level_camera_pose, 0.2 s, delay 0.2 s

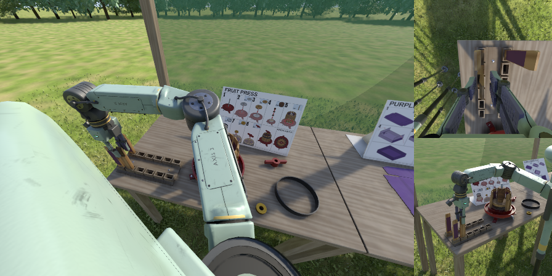R -368 444 385, 0 100 0, 24 0 97, 28. Base. Camera 1352, 0 69 72, 100 0 0
R408611346500600500524500597028 B500500500

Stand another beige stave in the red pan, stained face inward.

R408611346500600500525500597000
